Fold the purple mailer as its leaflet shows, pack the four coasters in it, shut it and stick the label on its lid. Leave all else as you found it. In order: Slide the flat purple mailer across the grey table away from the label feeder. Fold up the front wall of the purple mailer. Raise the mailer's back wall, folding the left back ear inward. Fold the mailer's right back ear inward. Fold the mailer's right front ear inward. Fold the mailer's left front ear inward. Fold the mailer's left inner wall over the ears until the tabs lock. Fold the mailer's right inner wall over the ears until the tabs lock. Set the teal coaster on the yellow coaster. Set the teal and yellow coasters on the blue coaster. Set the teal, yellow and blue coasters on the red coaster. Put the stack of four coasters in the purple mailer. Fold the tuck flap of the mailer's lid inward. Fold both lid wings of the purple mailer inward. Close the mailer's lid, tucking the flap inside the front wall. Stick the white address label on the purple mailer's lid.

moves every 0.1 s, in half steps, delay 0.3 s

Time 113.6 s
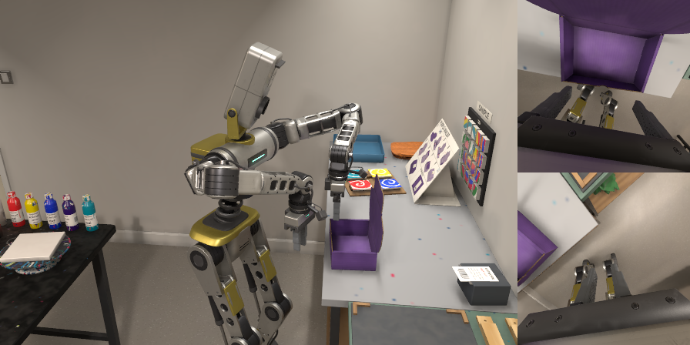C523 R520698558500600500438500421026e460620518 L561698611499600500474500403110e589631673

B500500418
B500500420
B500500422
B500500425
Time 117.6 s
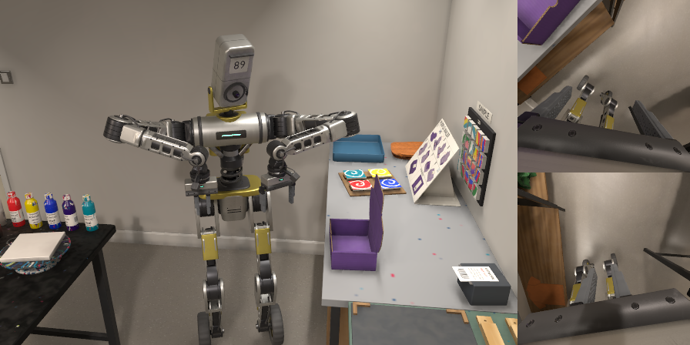C523 R448698620500600500402500482026e382620626 L515698632499600500416499446110e580631666

B500500551
B500500538
R498500499 B500500521
R497500501
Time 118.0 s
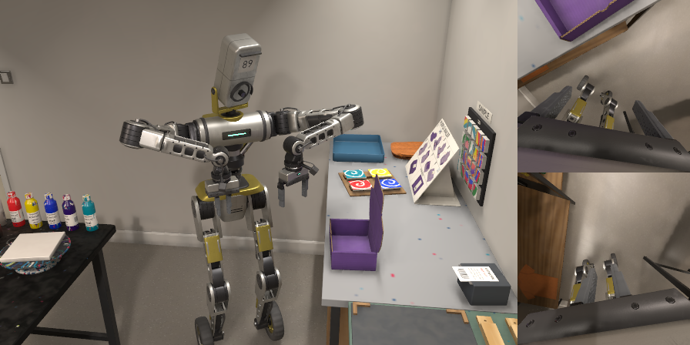C523 R466698619500600500407500464026e400620612 L529698643499600500428499431110e587631688

L498500499
R498500499
hold
hold
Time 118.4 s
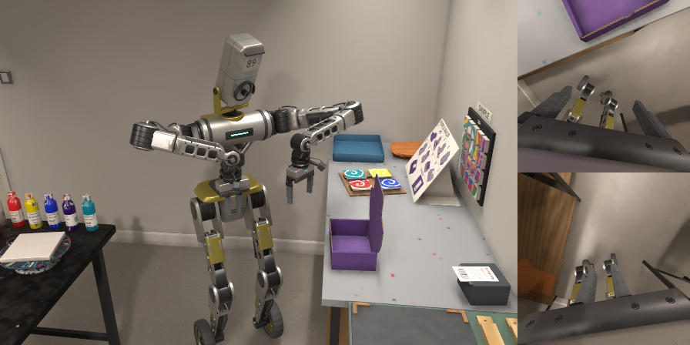C523 R471698619500600500409500459026e403620610 L533698646499600500432499427110e587631692

L559498526500492500500
L619494554500482500500
L636494572500478500500
L627494576500480500500
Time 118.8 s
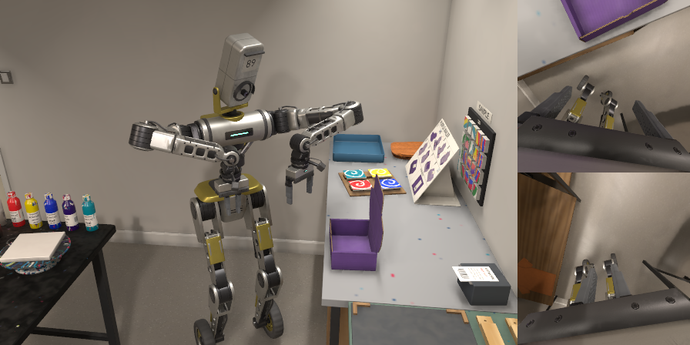C523 R471698619500600500409500459026e403620610 L534698647499600500432500427110e590632697

L618494579501480498500
L613494584501480498500
L604494587501480498500
L595494591501480498500
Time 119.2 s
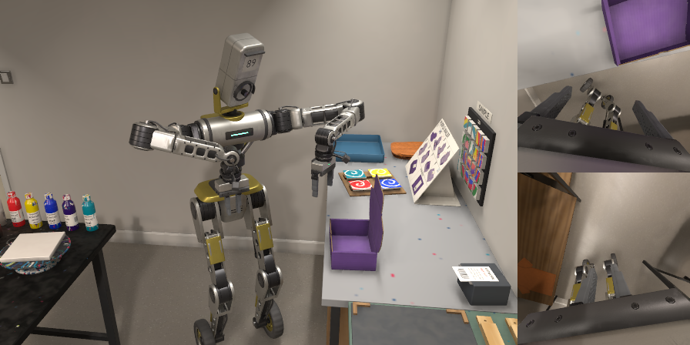C523 R471698619500600500409500459026e403620610 L562697662499600499444499417110e595640731

L584492594501480498500
L577492597501478498500e453546586
L569492599501478498500e450552577
L560494603500478500500e444536574
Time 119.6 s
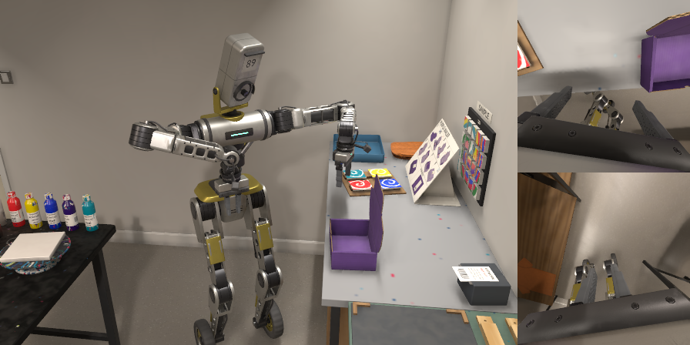C523 R471698619500600500409500459026e403620610 L584696682499600499458499409110e588649756

L552496612502476501500e437506579
L547494621503476499500e432484576
L543492628501478498500e424462573
L538492632501478498500e422458565
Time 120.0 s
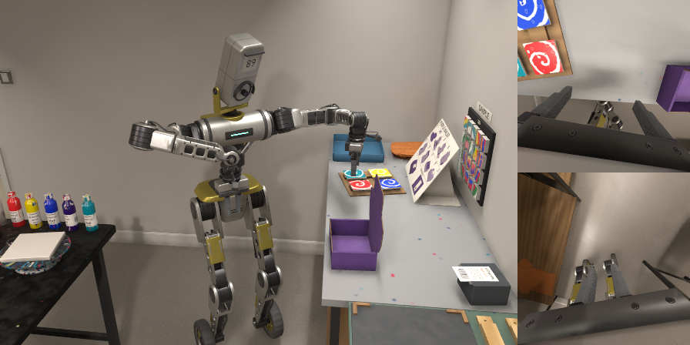C523 R471698619500600500409500459026e403620610 L598695704499600499474499404110e576656774

L530490637501476498500
L523492637501476498500
L512496617501482498500
L506496587503488499500e455504520
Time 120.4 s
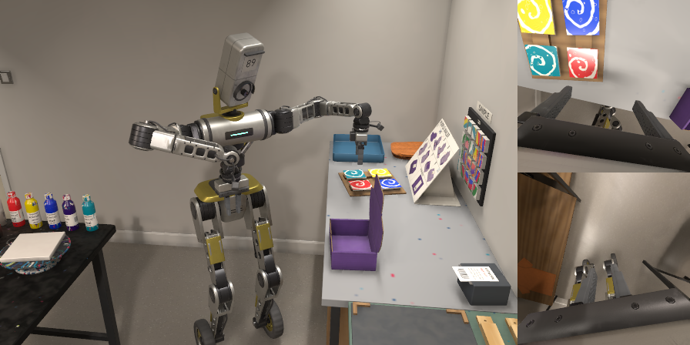C523 R471698619500600500409500459026e403620610 L607693732499600499491499400110e558649788

L504498549502492501500
L502500520
hold
L499500502
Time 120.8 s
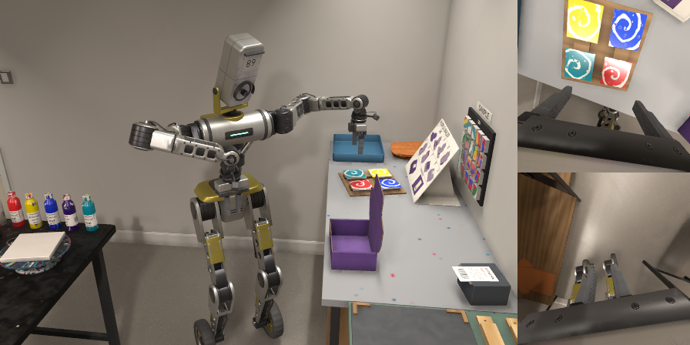C523 R471698619500600500409500459026e403620610 L609692755500600500504500400110e549649793

hold
hold
hold
hold
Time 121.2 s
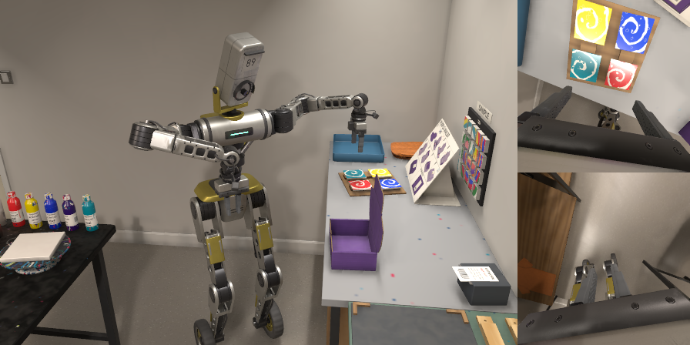C523 R471698619500600500409500459026e403620610 L609692757500600500504500400110e548649793

hold
L500498500
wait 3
L508530537
L515560572
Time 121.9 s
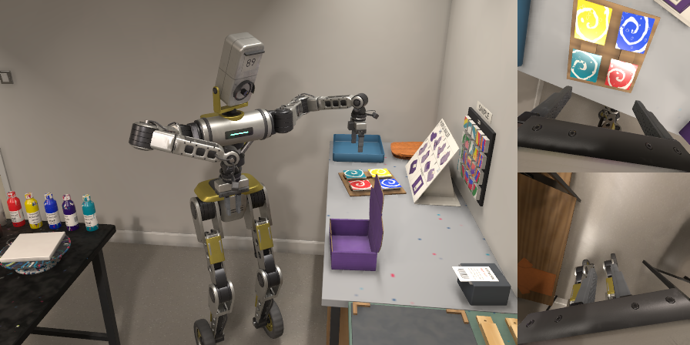C523 R471698619500600500409500459026e403620610 L609691757500600500504500400110e548649793

L513574575
L510578557
L506582536e490530501
L505582519501500498500e497532498
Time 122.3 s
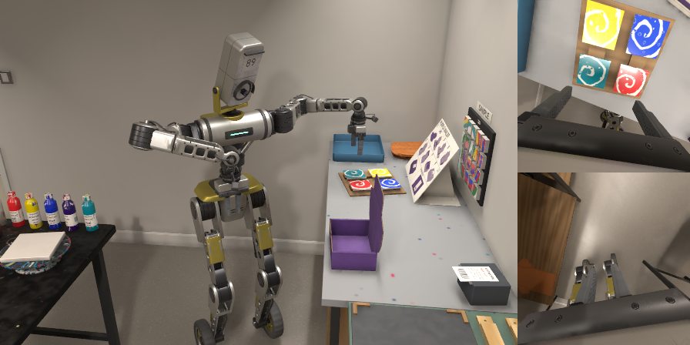C523 R471698619500600500409500459026e403620610 L612702769499600500504500400110e545651794

L502570508e500530496
L500554500
L498534499
L500514500
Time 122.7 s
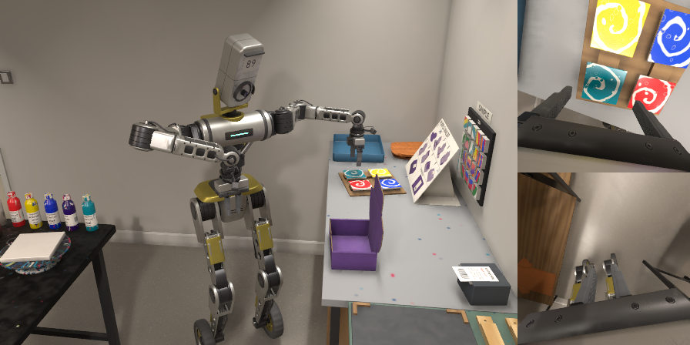C523 R471698619500600500409500459026e403620610 L613720774500600500504500400110e544658794

hold
hold
L501500498
hold
